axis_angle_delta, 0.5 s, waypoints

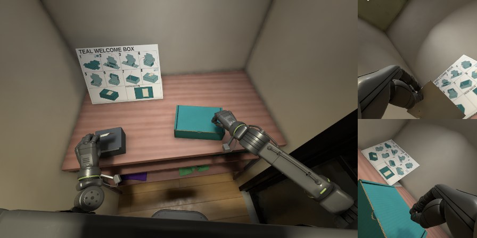R 504 -133 966, 44 24 -87, 76 41 50, 0, tips 12 36 103, 18 43 106, 3 41 105, -10 42 103, -23 44 92. L 373 314 1014, 86 25 -45, -43 -12 -90, 0, tips 12 -38 103, 17 -45 105, 1 -45 105, -10 -41 100, -23 -41 92. Base. Head 3 54. Camera 124 4 1507, 58 3 -81, 5 -100 0

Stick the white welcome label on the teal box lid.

right position: 0.0 -0.1 0.0; thumb: 0.1 0.2 0.0; index: 0.0 -0.2 0.0; middle: 0.1 -0.1 0.0; ring: 0.0 0.0 0.0; little: 0.0 0.1 0.0
left position: 2.4 -3.5 0.6; rotation: 0.24 -0.90 -0.37 0.6; gripper: 0.0; thumb: 0.4 -2.0 -1.1; index: -0.1 1.9 -1.0; middle: 0.3 0.9 -0.5; ring: 0.0 0.0 0.0; little: 0.0 -0.1 0.0
base: 0.0 0.0 0.0
head: -0.4 -0.1
